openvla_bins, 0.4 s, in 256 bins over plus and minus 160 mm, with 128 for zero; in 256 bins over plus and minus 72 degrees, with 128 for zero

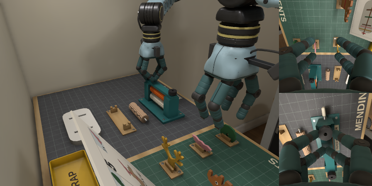R 46 -59 764, 4 89 46, 94 -19 29, 20, tips 19 -18 130, 19 18 131, -19 5 126, -19 -6 126. L 159 37 395, 3 89 46, -89 24 -40, 39, tips 18 28 131, 19 -27 131, -19 -28 131, -19 28 131. Base. Camera 411, -3 -89 -46

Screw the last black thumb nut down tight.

116 126 132 131 207 169 11 128 124 130 128 134 131 128 134 131 128 122 131 128 128 128 128 128 128 90 128 128 128 128 128 128 128 128 128 128 128 128 128 128 128
